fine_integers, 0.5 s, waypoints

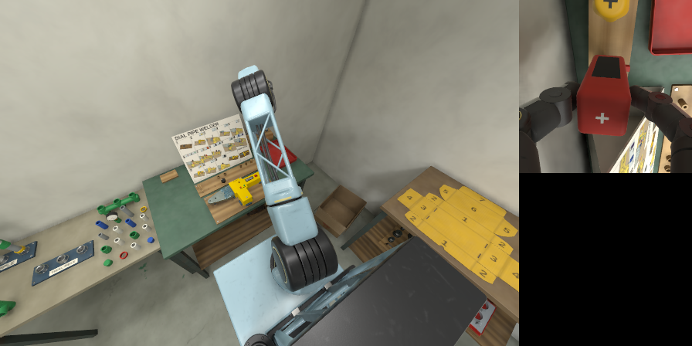R 898 -317 185, 6 -1 -100, -100 6 -6, 40, tips 0 -33 176, 30 122 160, 0 30 178, -30 125 157. Base. Camera 6 164 875, 55 -32 -77, -51 -86 0
89828,-31699,18521,-21227,22637,-678,3999,0,-3310,17555,3034,12183,15961,0,3020,17806,-3034,12450,15672,0,0,0

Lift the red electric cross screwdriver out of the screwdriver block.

89826,-31700,18514,-21227,22637,-678,2067,0,-498,16548,3034,11273,16740,0,-1213,15887,-3034,11417,16496,0,-1,0
